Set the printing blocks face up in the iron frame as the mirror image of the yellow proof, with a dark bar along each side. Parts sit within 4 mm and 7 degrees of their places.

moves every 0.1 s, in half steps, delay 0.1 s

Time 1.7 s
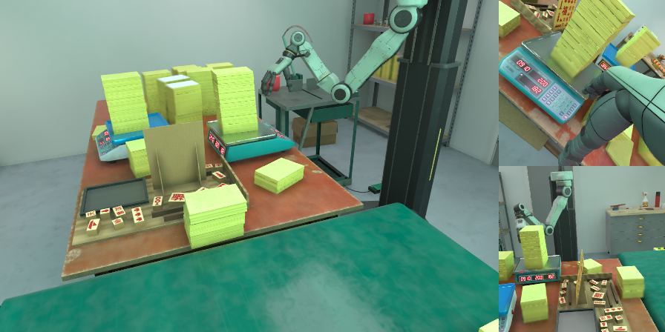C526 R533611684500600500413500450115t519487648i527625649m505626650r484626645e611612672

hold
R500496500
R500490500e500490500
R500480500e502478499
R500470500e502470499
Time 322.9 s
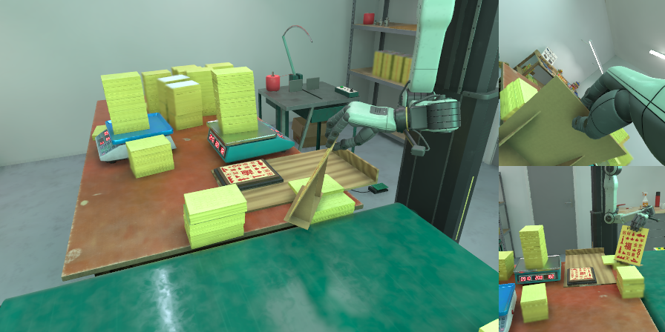C526 R552592468446573542424436514000t520544648i528563650m505562649r484559646e633586524

R457502591503534505500
R463500594501532502500
R470500595499530498500
R476500596498530497500
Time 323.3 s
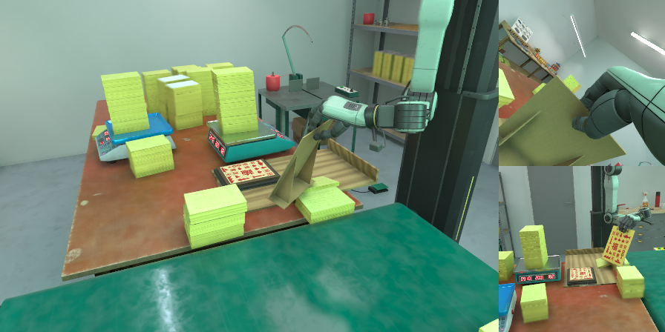C526 R544592489457572555431434531000t520544648i528563650m505562649r484559646e634586524

R480500599496530493500t499510497r500497498
R485498600493528492500
R491498602491526491500
R495498601488526491500
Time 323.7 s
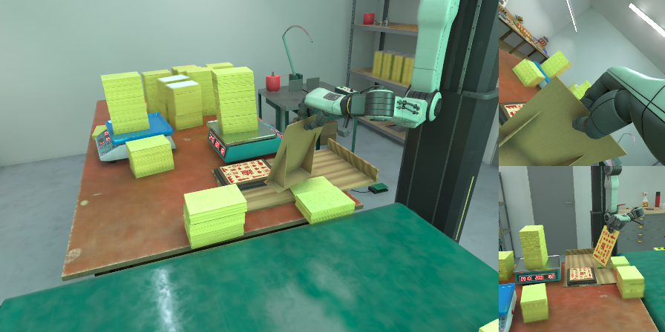C526 R540592511474576559436440549000t520544648i528563650m505562649r483559645e637586524

R498498602486524492500
R500498598484522493500
R503498595483522491500
R508498592482522492500
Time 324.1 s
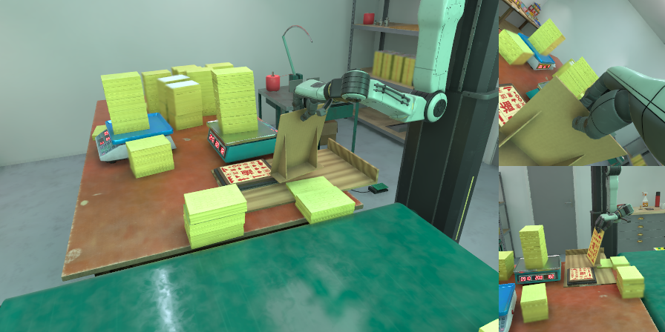C526 R540592533490585552443452566000t520544648i528563650m505562649r483559645e639586523

R510498588482520492500
R512498583481518495500
R515498579479516496500
R515498576481514495500
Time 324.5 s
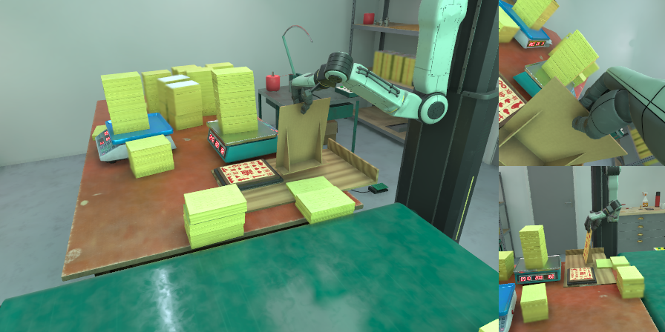C526 R543593551501592539451467581000t519544648i528563650m505562649r483558645e638586520

R516502565482512496500
R514508549485510497500
R509528529492506498500
R503550510
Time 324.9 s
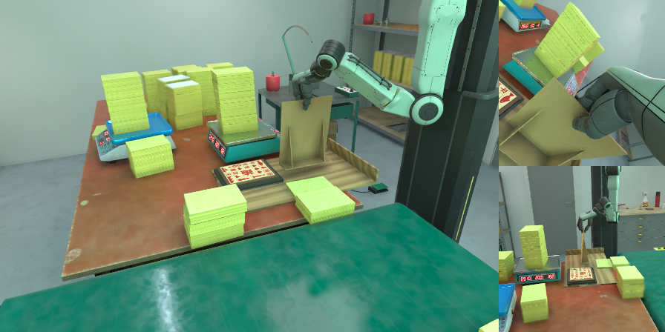C526 R547594564507596526458479588000t519544648i528563650m505562649r483558645e635586519

R502550499
R502532499
R502516499
Rt500509497i499493497r501498499
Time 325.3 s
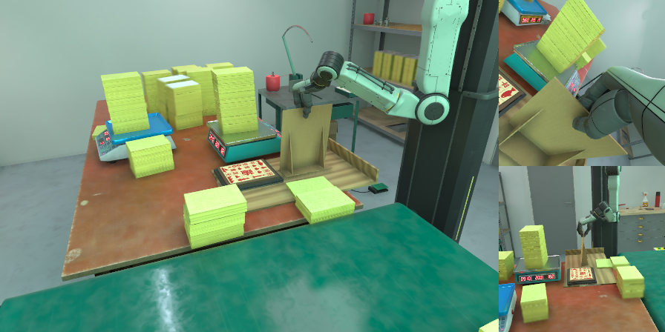C526 R547602564507596526458479588000t519545648i527562650m505562649r483558645e639586518

Rt500504499i500497499r500499500
Rt500499500i501500500m500501500r500501500
Ri500501500
Rt500499500r500501500
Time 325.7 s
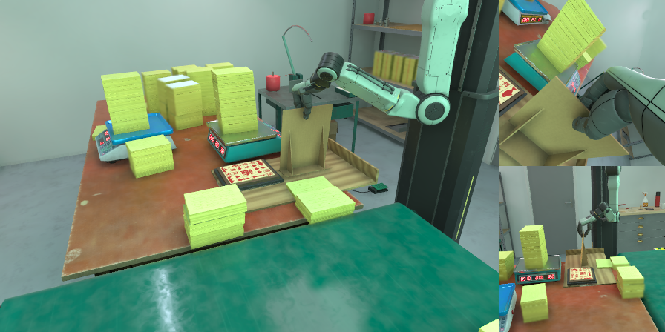C526 R547603564507596526458479588001t519543649i528563650m505562649r484559645e639586518

Ri500501500m500502500r500502500
R500500500t500498500i500502500m500503500r500503500
Rt501494500i500508500m500508500r500507500
Rt501491500i500512500m500511501r500513500
Rt501490500i500513500m500513501r500517500
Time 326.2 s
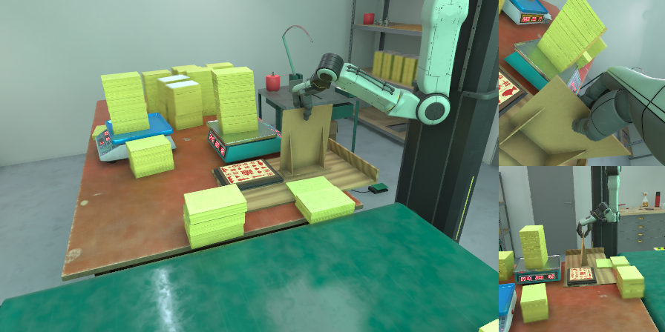C526 R547604564507596526458479588008t519540649i527567650m505566649r484563645e639586518

Rt500492500i500509500m500510501r500514500
hold
hold
hold
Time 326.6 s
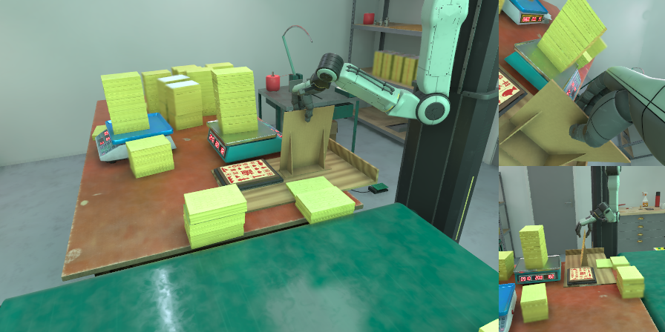C526 R547604564507596526458479588031t519530649i528580650m505580650r484580645e639586518

R500498500
R500476496
R501448490
R503438489
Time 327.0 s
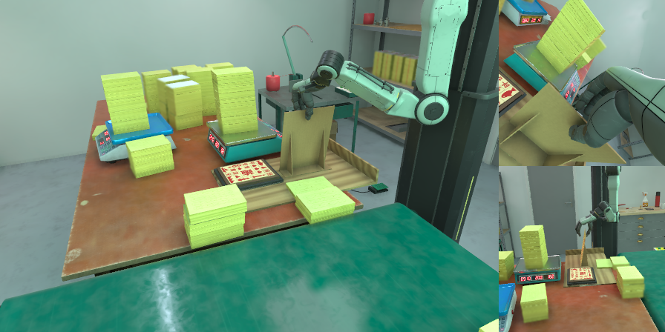C526 R547600564507596526458479588033t519529649i528580650m505581650r484581645e639586518

R503444489
R503464494
Rt500501500
Rt500502500
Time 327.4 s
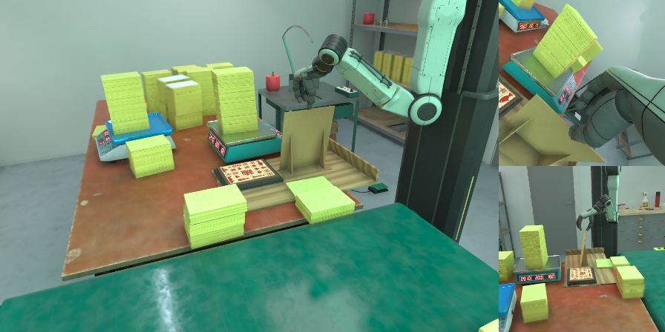C526 R548590562507596526458479588033t519529649i528580650m505581650r484581645e633586519

Rt500503500
R498498501t500502500
R497482515498494501500
R494464533498486501500
R493480550497478499500
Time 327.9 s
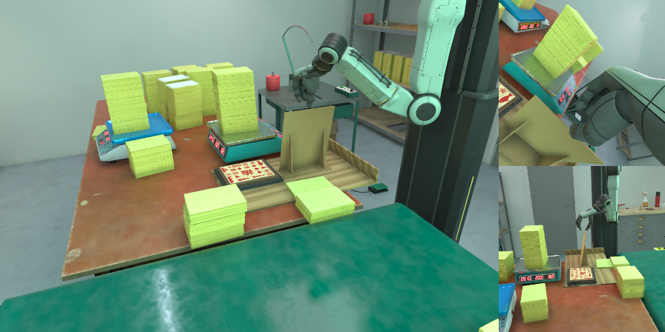C526 R548588563506597525456480588030t520531649i528580650m505581650r484581645e632586519

R497510559496472500500
R500526562497472502500
R501532559497472502500
R502536556497470502500
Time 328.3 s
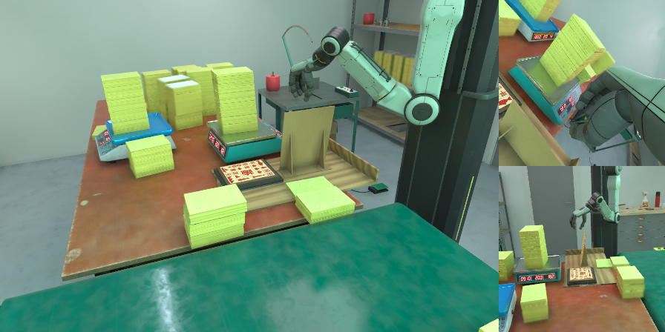C526 R546588575502597523440483578030t520532649i528580650m505581650r484581645e634586518

R505538554497468499500
R508536555497468499500
R510538554496468500500
R515544551496466500500
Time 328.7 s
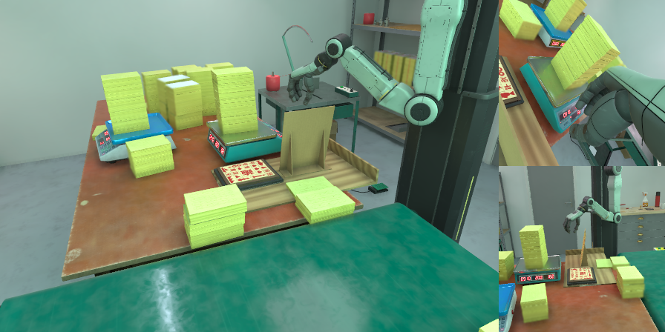C526 R547596588497598520423485562030t520532649i528580650m505581650r484581645e634586516

R520546548496464500500
R524546546495462498500
R534552540495460498500
R545560535494456497500
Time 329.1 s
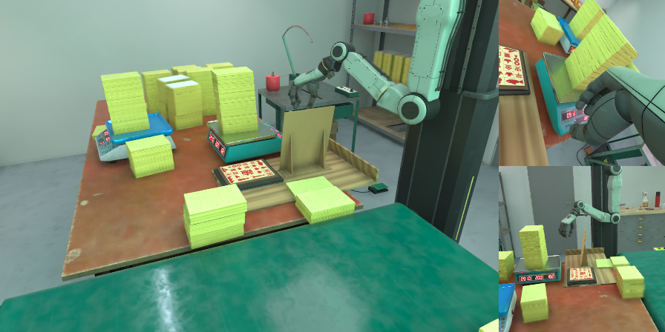C526 R551606598493599514408488538030t520532649i528580650m505581650r484581645e631586519

R556566526493454495500
R573572507493452492500
R584576487493452492500
R591572470495458491500
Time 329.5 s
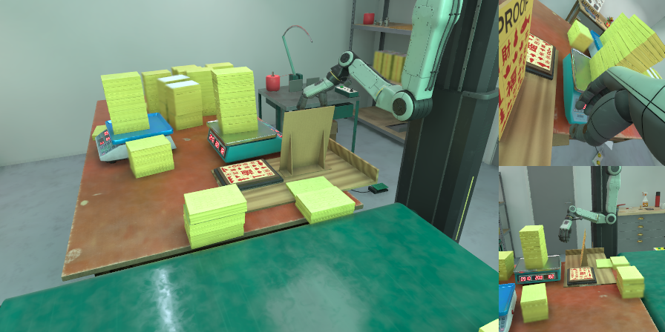C526 R564621603493600506400492505030t520532649i528580650m505581650r484581645e629586526

R591564458495464491500
R591558446495470491500
R584552441497476490500
R566538449498484492500
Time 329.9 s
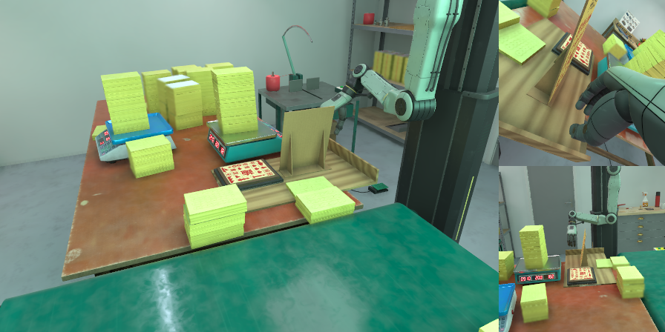C526 R584636594496600501403496476030t520532649i528580650m505581650r484581645e631586522

R545524461499490494500
R529514474499494494500
R519508485500496496500
hold
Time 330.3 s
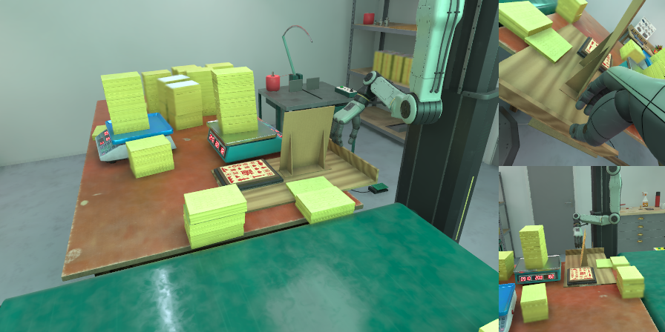C526 R595642586499600500405499468030t520532649i528580650m505581650r484581645e632586515

hold
R500500500
hold
R500508500
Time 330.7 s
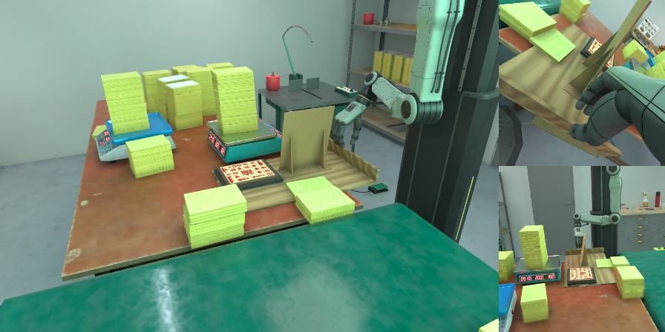C526 R596642585500600500406500467030t520532649i528580650m505581650r484581645e632586514

R502530499
R503546501
R503542501
R502528499
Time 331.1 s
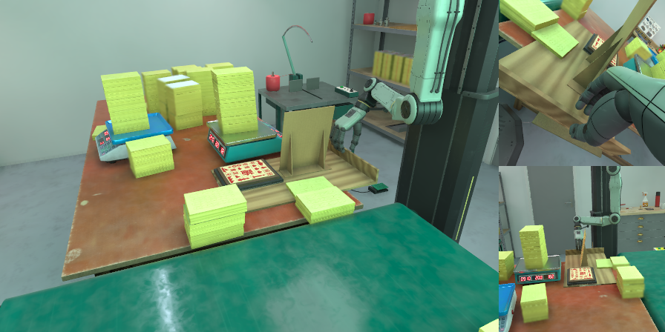C526 R597649585500600499406500467030t520532649i528580650m505581650r484581645e632586515

R502514499
Rt500502500i500497500m500497500r500498500
Rt500505500i500494500m500495500r500496500
Rm500495500r500496500
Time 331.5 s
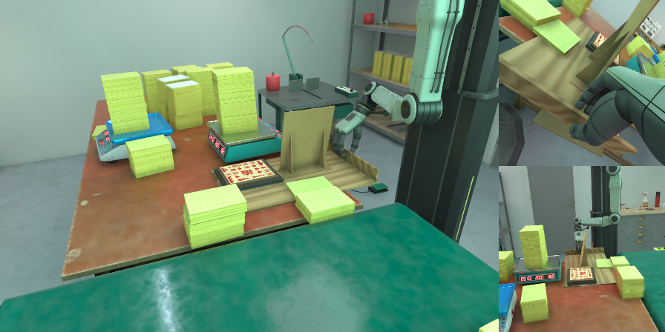C526 R597652585500600500406500467027t520533649i528579650m505579650r484580645e632586515

Rt500504500i500494500m500495500r500496500
Rt500504500i500494500m500495500r500496500
Rt500504500i500494500m500495500r500496500
Rt500504500i500494500m500495500r500496500
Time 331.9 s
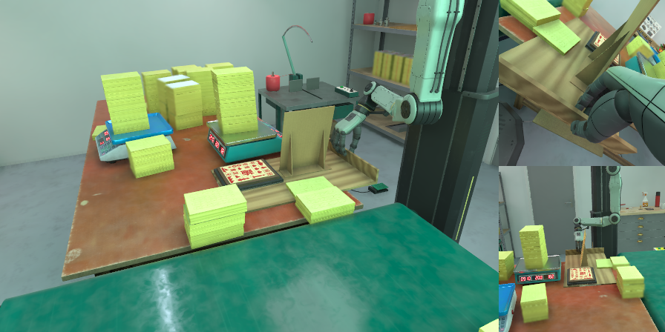C526 R597652585500600500406500467014t520538649i528571650m505572650r484575645e632586515

Rt500504500m500494500r500496500
Rt500504500i500499499m500494500r500496500
R500500500t500504500m500500499r500496500
Rt500501500i500496499m500497499r500495500
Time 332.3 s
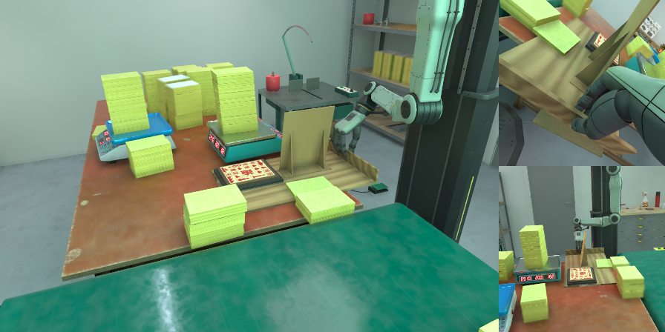C526 R597652585500600500406500467007t520542649i528569650m505568651r484570645e632586515

Rt501515495i499488497m501493497r500493500
Rt503528488i499481493m501489495r501496499
Rt504536483i498477490m501487494r501494497
Rt504535483m501488494r501493497
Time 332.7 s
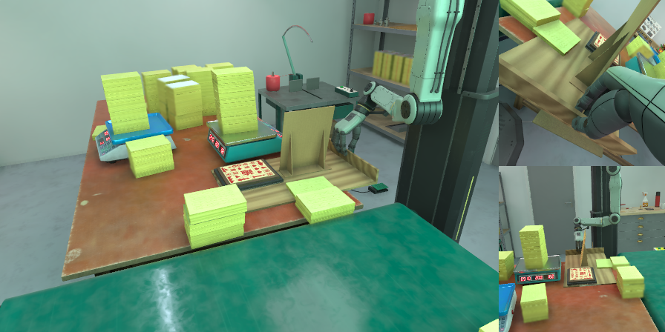C526 R597652585500600500406500467003t520544648i529566650m505567650r484567646e632586515

Rt504535483r501494498
Rm501488494
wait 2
R491500496
R480500493
R462500489500502500500
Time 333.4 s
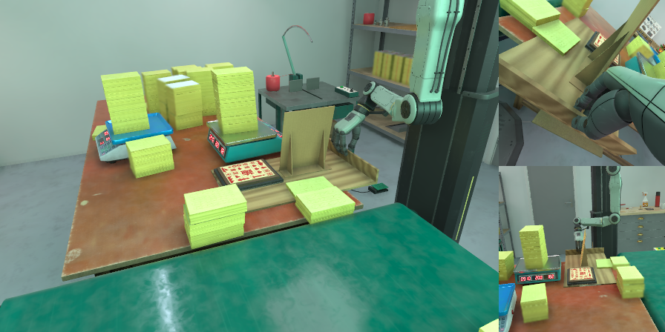C526 R596652585500600500406500467003t521543648i530564650m506565650r484565645e632586515

R441500485i496482492m500493497
R425500480498502501500t504540482i496483491m500492496r500497499
R418500477
R419500474499502503500
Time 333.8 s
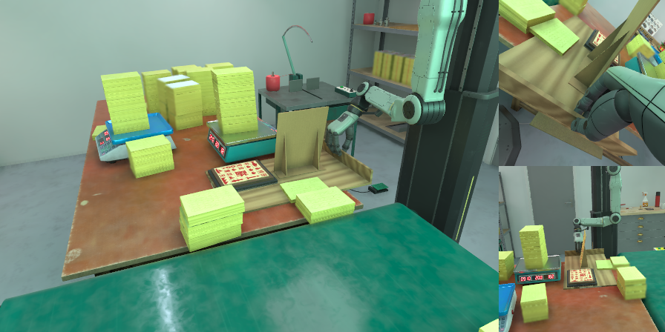C526 R587652583502600500405501468003t520539649i527561649m506562649r484563645e633586514

R421500473
R420500472
R418500473i499485493m500493496
R418500473
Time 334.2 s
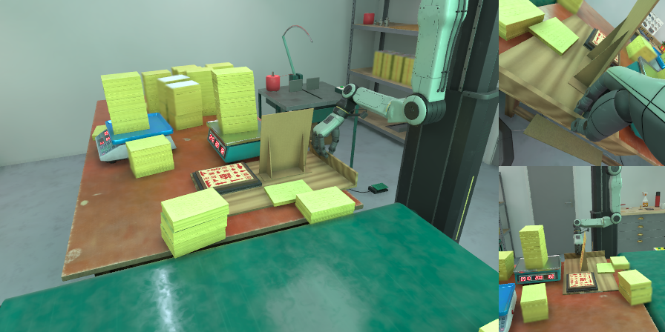C526 R572652578502600500405502469003t520539649i527560648m506561648r484562644e633586515

R421502473
R425502473
R432502476
R444502481
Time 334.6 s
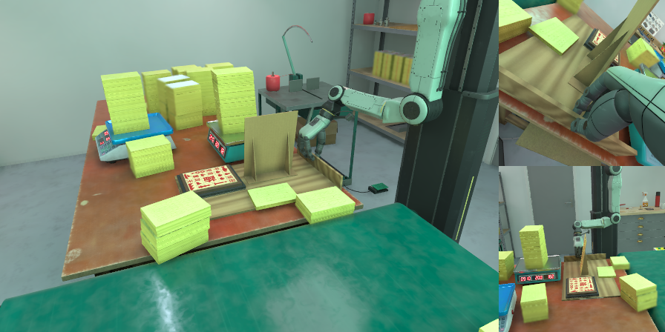C526 R557652573502600500405502469003t520538649i529560648m505561648r484562644e632586518

R457502485
R474502490
hold
hold
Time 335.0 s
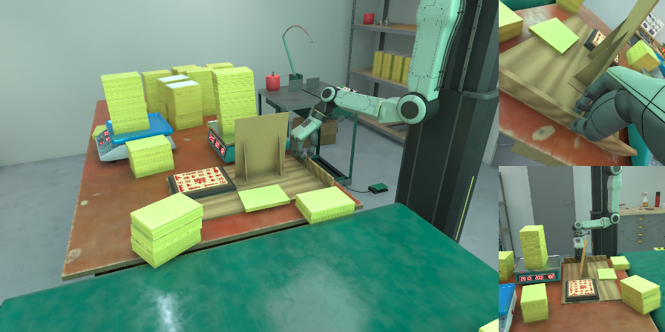C526 R550652571502600500405502469003t520538649i529560648m505561648r484562644e631586519

R488502495499502503500
hold
hold
hold
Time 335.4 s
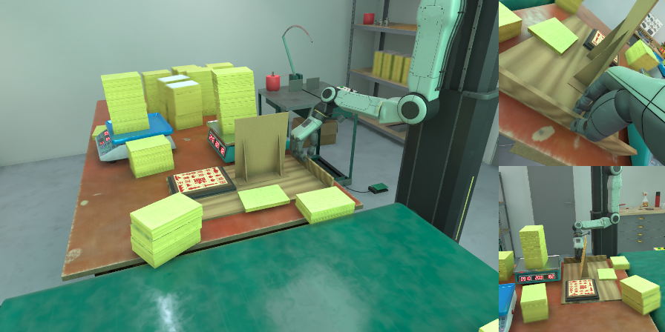C526 R550652571501600500405501470003t520538649i529560648m505561648r484562644e631586519

hold
R476502490
R460502486
R441502480i497485493r500497499
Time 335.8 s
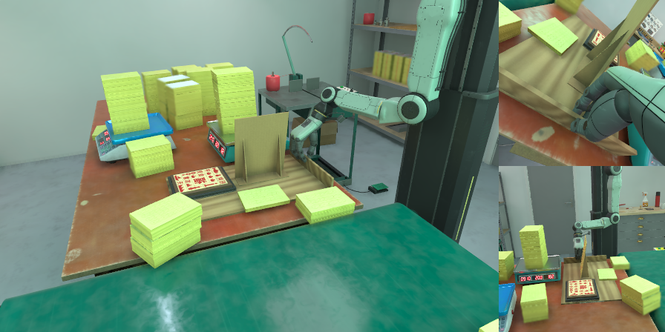C526 R550652571501600500405501470003t520538649i529559648m505561648r484562644e631586519

R426502475499502503500
R417502471t504543482i495486493
R413502468499502503500i493488494
R409502469
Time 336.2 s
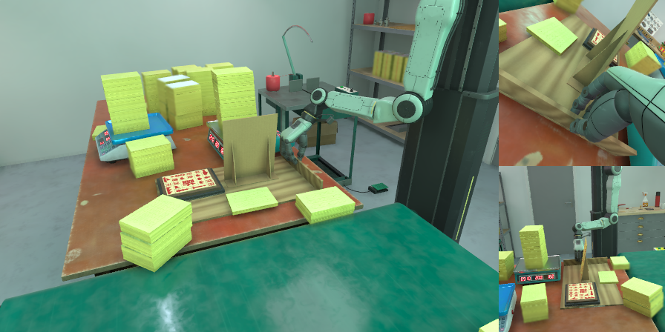C526 R538652567502600500404502471003t520537649i531558648m505560647r484561644e627586523

R409502469500502504500i498486492
R412502469
R420502472499502503500
R434502477
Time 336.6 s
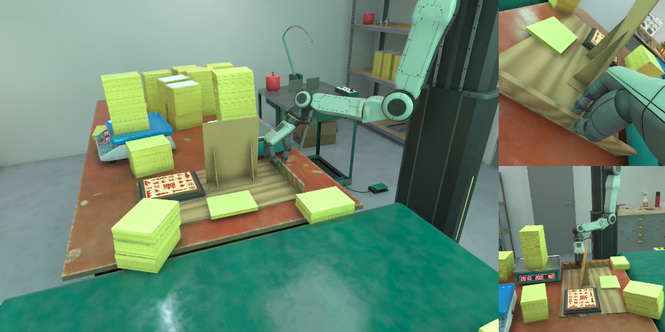C526 R521652561502600500404502472003t519537649i530558648m505560647r484561644e619585527

R452502483
R471502489
hold
hold
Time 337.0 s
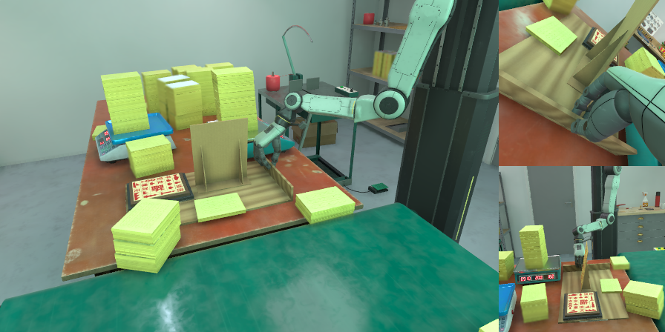C526 R513652558502600500404502473003t519537649i530558647m505560647r484561644e613584529

R475502491499502503500
R463502487
R443502479499502503500i496487494
R431502475499504503500
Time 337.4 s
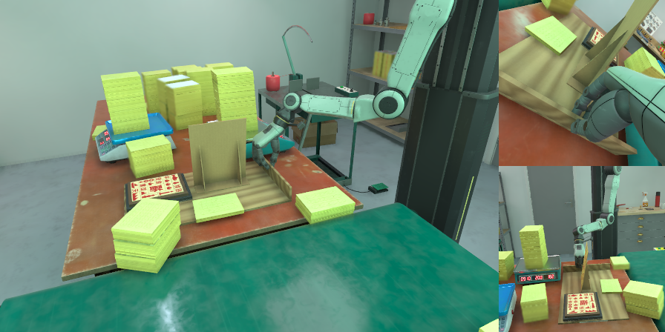C526 R511652557502600500404502473003t519537650i530558647m505560647r484561644e612584529

R420502472
R414504470499504503500
R413504468i498487493
R413504468500504504500
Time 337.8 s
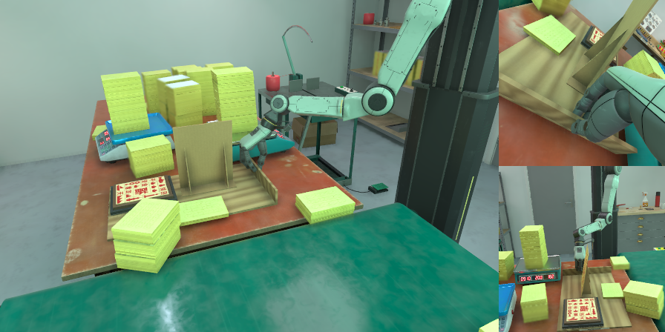C526 R497652552502600500403502476003t518536650i528557648m505560647r484561644e602581531

R416502469500504504500
R422502471500504504500
R439504477
R456502483497502504500
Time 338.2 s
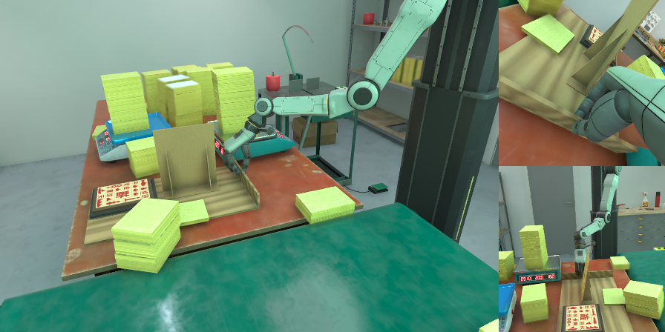C526 R482652547502600500402502478003t516536649i523557647m505560647r484562645e589576532

R478502489
R491504496t506534489i502489495m501496498
R494504497t502512497i501497498m500499499r500499500
Rt500499500i500500499m499500500r500500499
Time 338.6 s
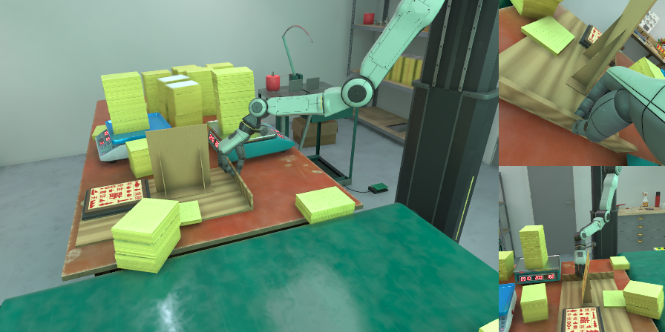C526 R478652545502600500402501479003t516537649i523558647m505560647r484562645e586575533

Ri500501500m500501500r500501500
Rt500500499
Rt501501499i499502500m500502500r500502500
Rt501500499i499503500m500503500r500504500
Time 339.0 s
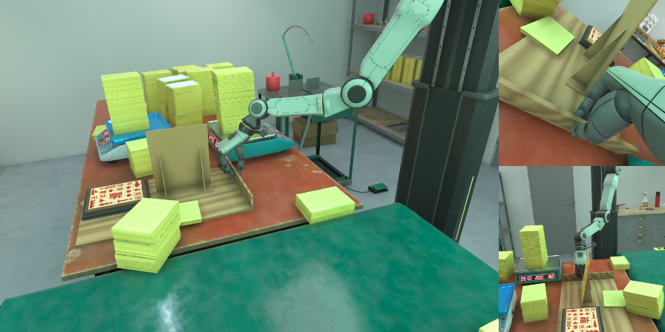C526 R478652545501600499402501479009t515531650i524559647m505561647r484563645e586575533

Rt502500499i500510501m500510501r500509500
Rt504499500i501515503m500514502r500510500
Rt505499499i501515502m500514502r500511501
Rt504500499i503510501r500509501
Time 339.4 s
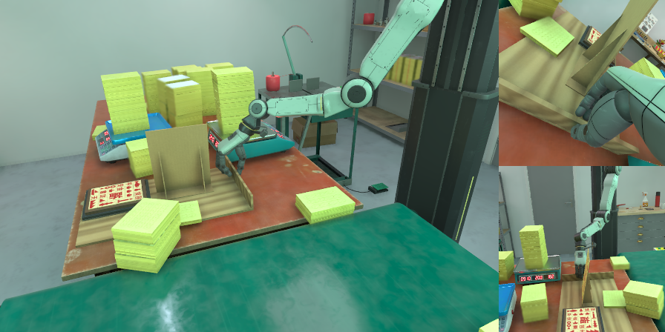C526 R478652545501600499402500479021t517529649i523568648m505571648r484571645e586575533

Rt503502499i503506501
R500494500
R500472500t501503500
R500450500
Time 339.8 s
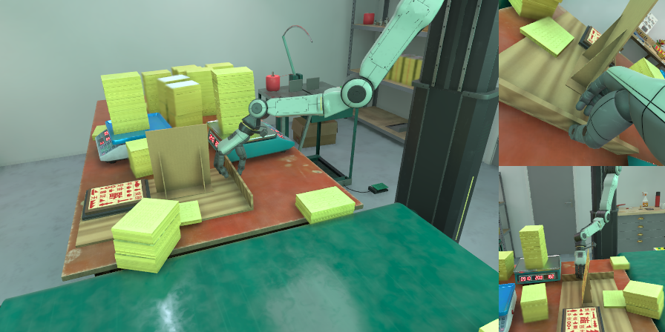C526 R478652545501600499402500479031t521529648i527579650m505579650r484580646e586575533

R500444500t500503500
R502452499t499502500
R500472500
hold
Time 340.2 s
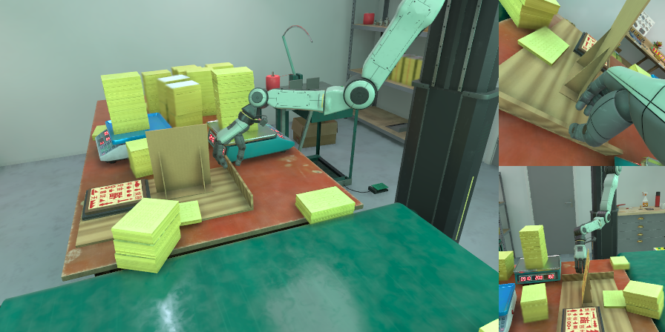C526 R478641545500600499402500479028t521532648i527579650m505579650r484580646e588576532

Rt499500500
hold
R507500496502498499500t499498500i500503500m500503500r500503500
R534498479502482495500t500494501i500506500m500507501r500506500
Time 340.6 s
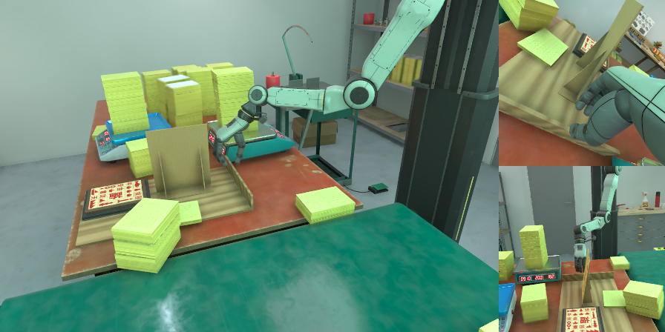C526 R477640545500600499402500479028t520532648i527579650m505579650r484580646e588576532

R565496457503464489500t500491501i500509500m500509501r500509500
R587496442507450487500t500489500i500510500m500510500r500510500
R598496434507444487500t500489500i500511500m500511500r500511500
R602496432507442484500t500489500i500511500m500511500r500511500
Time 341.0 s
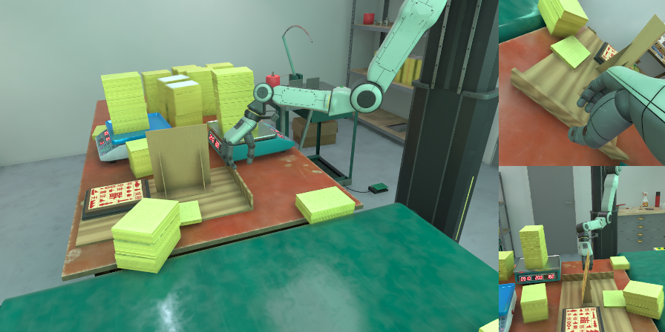C526 R490639537506600504410507456046t519524649i527589650m505589650r484590646e594579529

R602496432509442483500t500489500i500511500m501511500r500511500
R603496431513442486500t500489500i500510500m501511500r500510500
R605498430514442488500t500489500i500510500m500511500r500510500
R605498430514442488500t500489500i500510500m500511500r500511500
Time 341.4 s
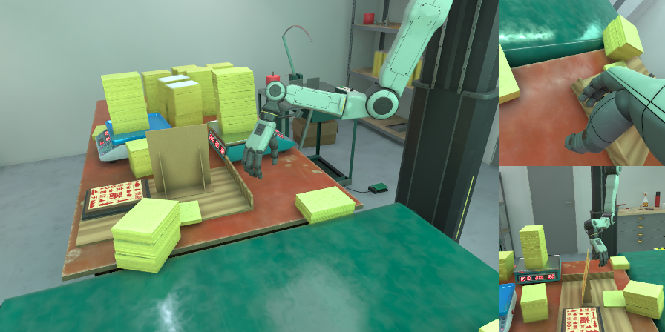C526 R513638522511598516439520423075t519510649i527603650m505603650r484604646e605583524

R606496431515442489500t500489500i500511500m500510500r500511500
R608496430514442492500t500489500i500510500m500510500r500511500
R608496430515442494500t500490499i500509500m500510500r500510500
R604496432516444496500t500492498i500506499m500509499r500508499
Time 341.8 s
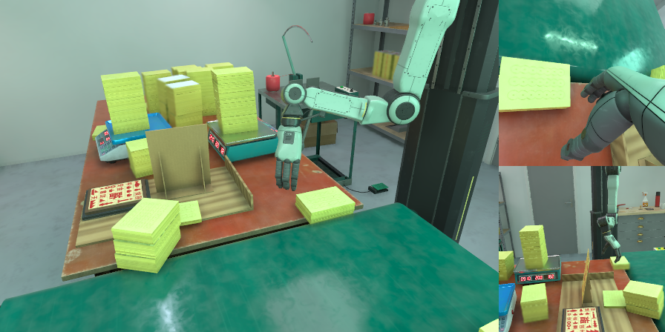C526 R536637508506595532479533408104t519495649i527618650m505617650r484618646e619586519

R600498437514446497500i500505499
R585498448512454498500r500502500
R565498461509466500500
R544500476504478500500
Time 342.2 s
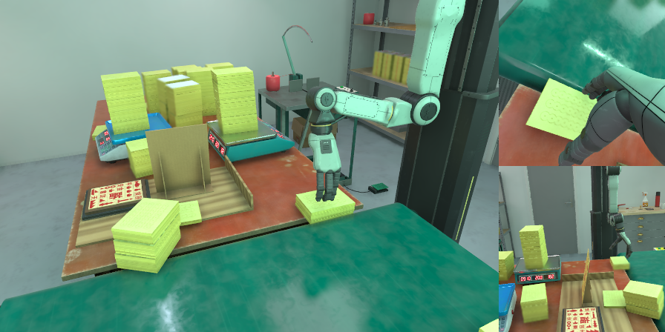C526 R557636495492590543516544412115t519487647i527625649m505626649r484626645e632586519

R526500485503486501500
R512500493502494499500
R504500495
hold
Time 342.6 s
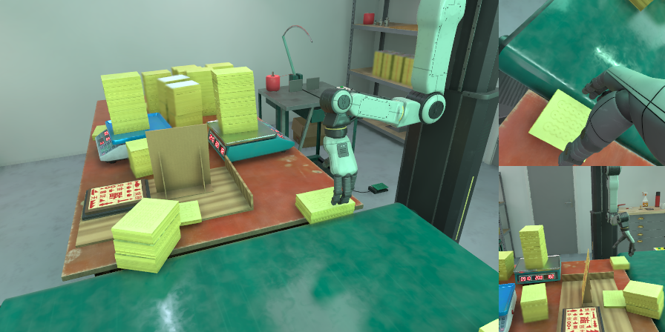C526 R563636491486588545526547416115t519487647i527626649m505626649r484626646e636586521

hold
R498500501
hold
R499508498
